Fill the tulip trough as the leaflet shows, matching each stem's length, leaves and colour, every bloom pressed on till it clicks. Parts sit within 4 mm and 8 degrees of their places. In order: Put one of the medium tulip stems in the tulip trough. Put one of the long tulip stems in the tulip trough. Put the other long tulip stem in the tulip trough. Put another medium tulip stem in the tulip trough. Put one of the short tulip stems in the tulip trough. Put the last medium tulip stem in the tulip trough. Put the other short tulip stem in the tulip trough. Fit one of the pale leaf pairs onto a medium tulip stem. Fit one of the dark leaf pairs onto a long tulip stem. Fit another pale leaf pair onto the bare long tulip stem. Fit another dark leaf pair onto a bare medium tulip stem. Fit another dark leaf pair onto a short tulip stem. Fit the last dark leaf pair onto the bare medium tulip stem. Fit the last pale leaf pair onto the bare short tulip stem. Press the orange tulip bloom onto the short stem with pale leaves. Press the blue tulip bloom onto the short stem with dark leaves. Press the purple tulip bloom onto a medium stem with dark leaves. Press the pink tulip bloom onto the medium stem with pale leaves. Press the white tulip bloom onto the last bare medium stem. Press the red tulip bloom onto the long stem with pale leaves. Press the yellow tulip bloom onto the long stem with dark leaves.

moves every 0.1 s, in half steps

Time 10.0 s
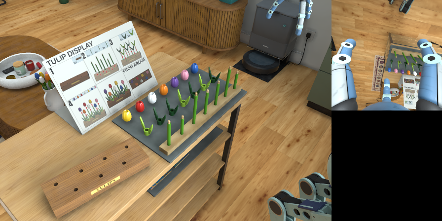C543 R609619498499600500413499451142t500418647i571541647m429541647e656541426

Rt500501500i499500500m501500500
R500508494500504500500t500512500i490494500m510494500
R501524484500510500500
R500544470500520500500t500511499i491495499m509495499
R501564456500528500500t500507499i491495499m509495499
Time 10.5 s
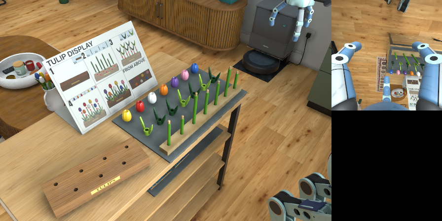C543 R609627493500600500408499462122t500431647i560535647m440535647e656541425

R501576448500534500500t500506500i490495500m510495500
R502580444500536500500t500505500i490494500m510494500
R502582444500538500500t500506500i489494500m511494500
R501580446500536500500t500507500i490494500m510494500
R501566456500530500500t500508500i490494500m510494500
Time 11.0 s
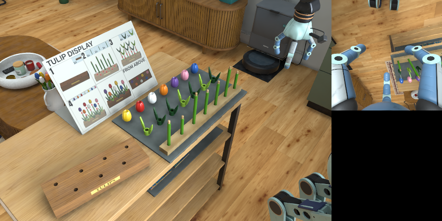C543 R610649478500600500400500494092t500441646i545526647m455526647e658540422

R500546468500520500500t500508500i490494500m510494500
R499526482500512500500t500508500i490494500m510494500
Rt500509500i490494500m510494500
Rt500509500i490494500m510494500
Rt500512500i490494500m510494500
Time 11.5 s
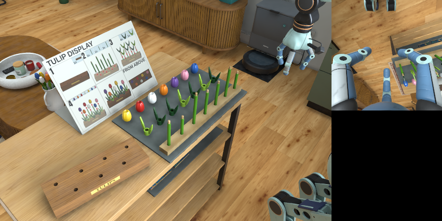C543 R610653475500600500400500502062t500454647i531518647m469518647e657541423

Rt500512500i489494500m511494500
Rt500512500i489494500m511494500
Rt500512500i495497500m505497500 B501502501
Rt500512500i495497500m505497500 B502505503
Rt500512500 B503509505
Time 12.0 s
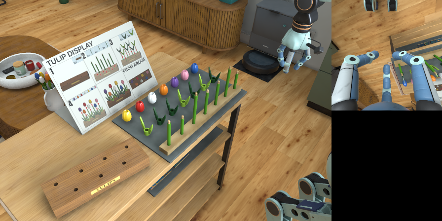C543 R609653475500600500400500502035t500471647i520512647m480512647e656541423

Rt500503499i493496498m507496498 B504513506
R500500498t500511495i483490491m517490491 B505516508
Rt500504499i495497498m505497498 B506518510
Rt500511497i491494495m509494495 B507522512
Rt500497503i510506505m490506505 B508525513
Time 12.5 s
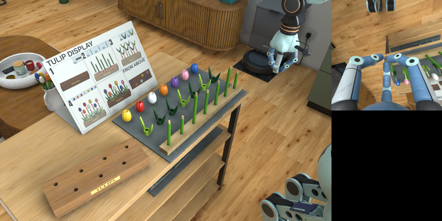C543 R596653471500600500400500498007t500484644i508505642m492505642e647541420

Ri509505504m491505504 B508527515
B509529516
Rt500498501 B510532517
B511534518
B511535519
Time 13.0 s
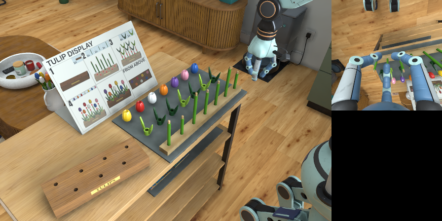C543 R574653462500600500400500491025t500479647i518510646m482510646e629541416

B511537520
B511538520
B512538520
B512539521
B512539521
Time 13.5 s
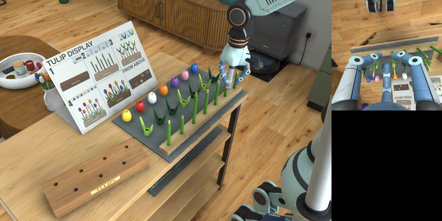C543 R552653451500600500401500484025t500479647i518510646m482510646e608541408

B512538521
B512538521
B511537520
B511536519
B511534518
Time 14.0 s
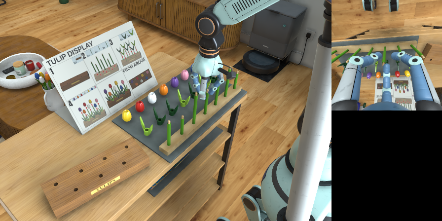C543 R528653438500600500403500477025t500479647i518510646m482510646e588541399

B510532517
B510530516
B509528515
B508526514
B507523513
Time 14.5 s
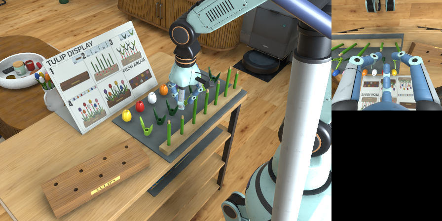C543 R509653425500600500404501470025t500479647i518510646m482510646e572541391

B506520511
B505517509
B505513507
B504510505
B502507503
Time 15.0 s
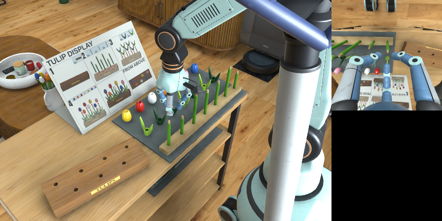C543 R501653419500600500405500468025t500479647i518510646m482510646e564541386

hold
hold
hold
hold
hold
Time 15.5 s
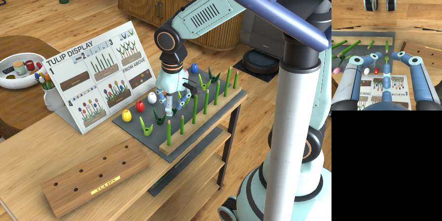C543 R501653419500600500405500468025t500479647i518510646m482510646e563541386

hold
hold
R498518502
R494536506
R489550509500502500500
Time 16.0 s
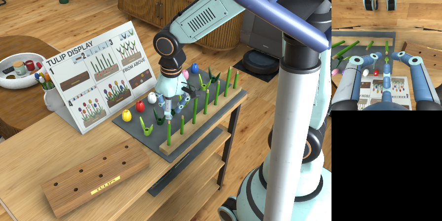C543 R500659419501600500405501468025t500479647i518510646m482510646e561541387

R489560509
R494564506
R498562502500500502500t500501500i499500500m501500500
R500552500t500505498i495497498m505497498
R500540500t500501500i499500500m501500500
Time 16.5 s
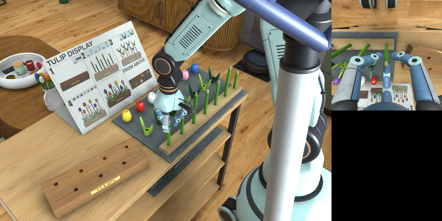C543 R498675421500600500405500468020t500481646i516509646m484509646e549546394

R500522500t500505498i494496497m506496497
Rt500499501i501500501m499500501
Ri501501501m499501501
Rt500502501i499500502m501500502
Rt500504501i497499501m503499501
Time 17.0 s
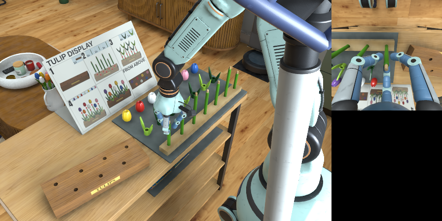C543 R498676421500600500405500468018t500483647i515509647m485509647e547546395

Rt500505500i496498500m504498500
Rt500505500i495497500m505497500
Rt500506500i495497500m505497500
Rt500505500
Rt500503498i495497497m505497497
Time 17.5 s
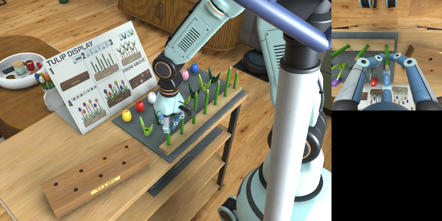C543 R499676421500600500405500468008t500488648i511507648m489507648e547546395

Rt500509494i488492491m512492491
R500502500t500514491i481488486m519488486
Rt500516491i480489486m520489486
Ri481490487
hold
Rm519489487
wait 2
R500484500
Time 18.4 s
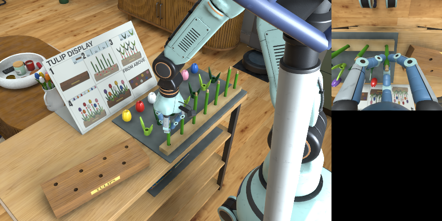C543 R499676421500600500405500468006t500489646i509506646m490506646e547546395

R498466498
R488448493
R471440486500502500500
R446452474500504500500
R422466463500506500500
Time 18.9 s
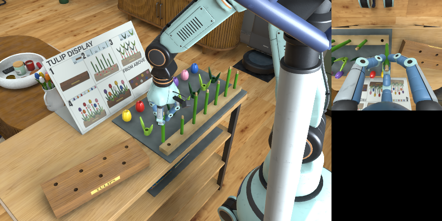C543 R492664417500600500405500470006t500489646i509506646m490506646e552544391

R411482458500506500500
R405492456498506500500
R407496454498506500500
R407496454500506502500
R407494454500506502500
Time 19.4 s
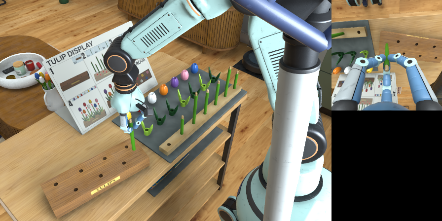C543 R467660405501600500403501476006t500489646i509506646m490506646e538549391

R405494454500508502500
R405496454498508502500
R407496456498506502500
R407496456500506502500
R409496454500506502500
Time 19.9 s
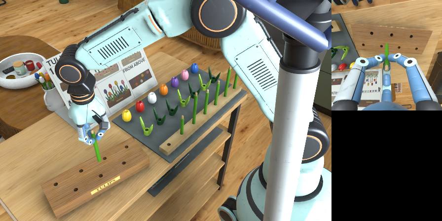C543 R444659393501600500402501482006t500489646i509506646m490506646e520560387

R407496454500506502500
R407496454500506502500
R411498456500506502500
R418500461500506502500
R440504470500504502500
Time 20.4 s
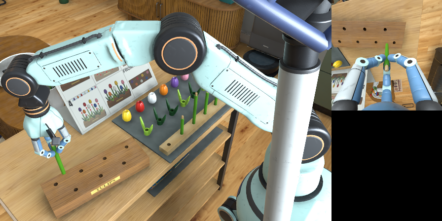C543 R417658379501600500401501488006t500489646i509506646m490506646e502578381

R461508481
R479510491500502502500
R492510497
R498506500
hold
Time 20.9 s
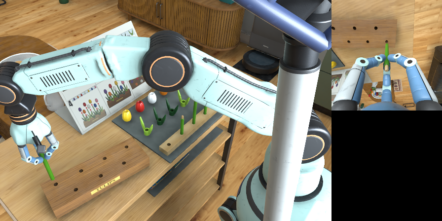C543 R411660376500600500401500489006t500489646i509506646m490506646e497585379

hold
hold
hold
R502510498
R506522496
R504524496
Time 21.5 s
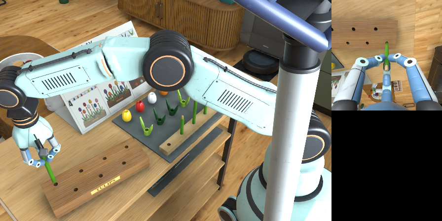C543 R412663376500600500401500489006t500489646i509506646m490506646e498584379

R502520498
R500520500
R500518500
R500516500
R500512500
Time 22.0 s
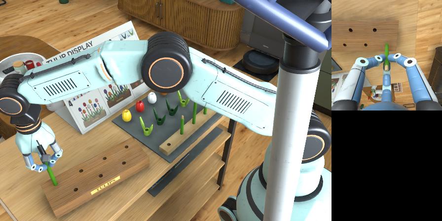C543 R412668376500600500401500489006t500489646i509506646m490506646e497585379

R500508500
hold
hold
hold
R500512500
R500524498500500498500
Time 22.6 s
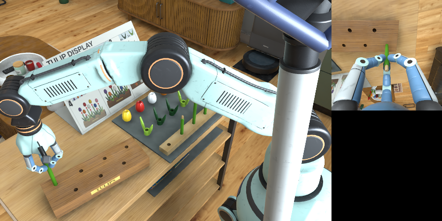C543 R412669376500600500401500489006t500489646i509506646m490506646e496586379

R500526498
R498520500t500511494i486493492m515492491
R500512500t500504498i495497497m505497497
Rt500499500i501500500m499500500
Rt500497500i503501500m497501500
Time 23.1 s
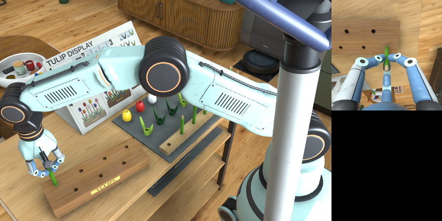C543 R412673375500600500401500489008t500488646i510506646m489506646e495588379

Rt500495500i504502500m496502500
hold
R500500500t500497500
Rt500498500i502501500m498501500
hold
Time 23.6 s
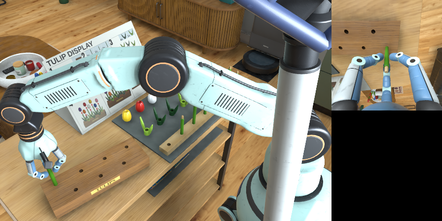C543 R412674375501600500401501489017t500483646i514508646m486508646e495588379

Ri501501500
hold
hold
R500482500t500497500i503502500m497502500
R500460500
R506438504
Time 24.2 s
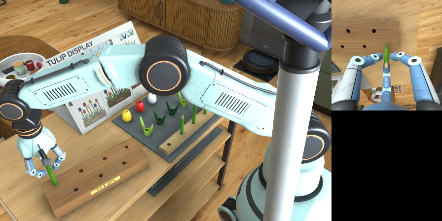C543 R412670375500600500401500489023t500480646i517510646m483510646e496587379

R517428511
R546446529500498500500
R573470547500496500500
R587484556500494500500
R590492558500494498500
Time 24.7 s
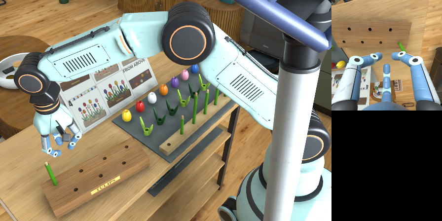C543 R426658385499600500401500486025t500480646i518510646m482510646e509569384

R592496558500496498500
R594496560500496498500
R594496560500494498500
R592496558500494498500
R592494558500494498500
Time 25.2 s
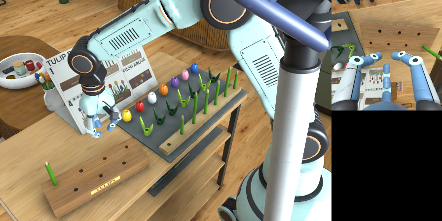C543 R452657401500600500402500482025t500480646i518510646m482510646e528555391

R592494560500494498500
R592496560502496498500
R592496558502496498500
R590496558500494498500
R592496560500494498500
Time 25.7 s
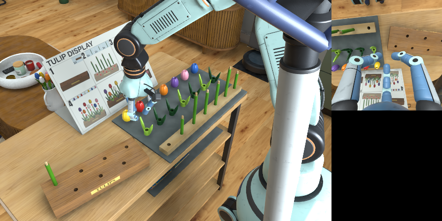C543 R477656418500600500403500476025t500480646i518510646m482510646e546546392

R592496560500496498500
R592494560500496498500
R592494560502494498500
R592496560502494498500
R592496560500494498500
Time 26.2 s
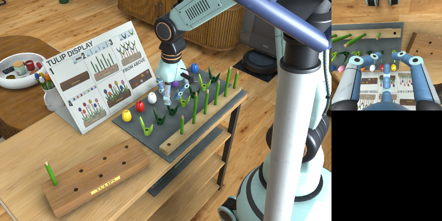C543 R502655435499600500404499472025t500480646i518511646m482510646e559542390

R590498560500496498500
R581502553500496498500
R565506544502496498500
R540510529
R517510513
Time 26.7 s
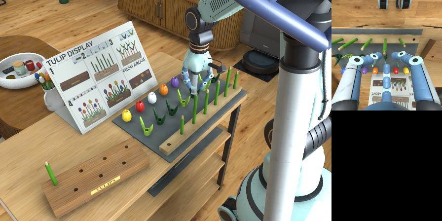C543 R522656447499600500405499468025t500480646i518510646m482510646e562541390

R504508504
hold
hold
hold
hold
R502512502
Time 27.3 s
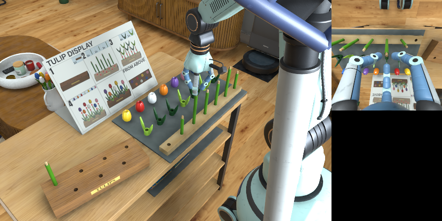C543 R522657448500600501405500468025t500480646i518510646m482510646e561542390

R502526502
R502540500498502500500
R500548500
R500542500t500504499i495497498m505497498
R500530500t500501500i498499500m502499500
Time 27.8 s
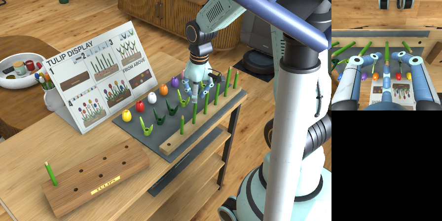C543 R522667448500600499405500469024t500480646i517510646m482510646e557544396

R500516498t500505498i494496497m507496497
Rt500499501i502501501m498501501
Rt500505499i495497498m505497498
Rt500502501i500500502m500500502
Rt500503501i498499502m502499502
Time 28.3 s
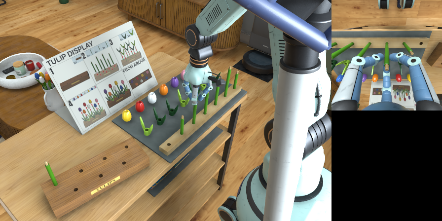C543 R522669448500600500405500469014t500485645i513507645m487507645e556544398

Rt500502501i499500502m501499502
Rt500504501i497498501m503498501
Rt500505500i495497500m505497500
Rt500505500i495497500m505497500
Rt500503499i496498498m504498498
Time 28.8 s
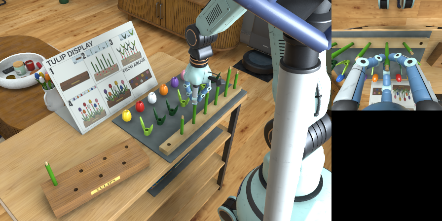C543 R522669448500600500405500469009t500488647i511507648m489506648e556544397

Rt500509495i488493492m512493492
Rt500514491i481489486m519489486
Rt500516490i479488485m521488485
Ri480489486m520489486
hold
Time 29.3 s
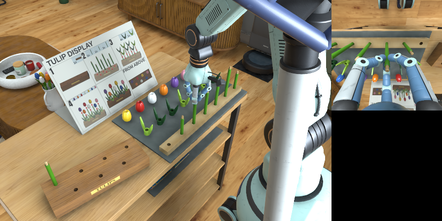C543 R522669448500600500405500469006t500490646i510506646m490505646e556544398

hold
R500484500
R498466500
R485456491
R465456480500502500500
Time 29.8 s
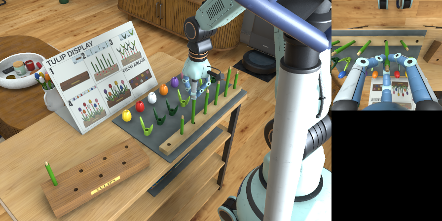C543 R520662446500600500405500469006t500490646i510506646m490505646e559543394

R440466464500504500500
R421480453500504500500
R411486446500504500500
R409490444500506500500
R411494444498506502500
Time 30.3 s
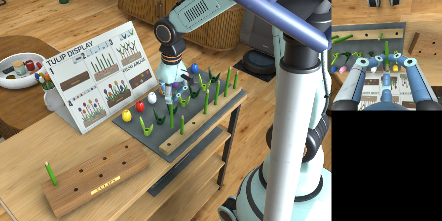C543 R498656433501600501403501474006t500490646i510506646m490505646e556543392

R411494446498506502500
R411492446498506502500
R409492446500506502500
R411494446500506502500
R411494446498506502500
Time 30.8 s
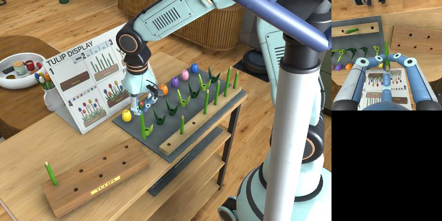C543 R477654419501600501402501479006t500490646i510506646m490505646e546546393

R409492444498506502500
R409492444500506502500
R411494446500504502500
R411494446498504502500
R411492446498506502500
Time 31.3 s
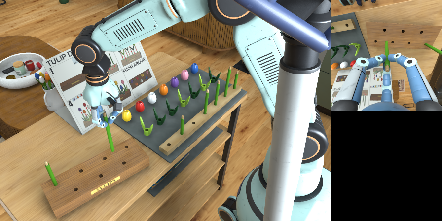C543 R450652402501600500401501484006t500490646i510506646m490505646e530554391

R413494446500506502500
R417496449500506500500
R423498453
R442504466500502502500
R463508478500502502500
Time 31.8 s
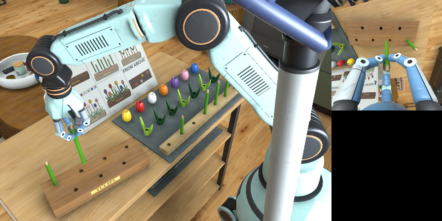C543 R431652390501600501401501488006t500490646i510506646m490505646e514565386

R483508489
R492508495
hold
R500502500500500502500
hold
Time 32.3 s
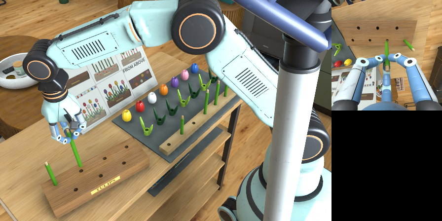C543 R429653389500600500401500489006t500490646i510506646m490505646e512566386

hold
hold
R498516498
R494528496
R496528496
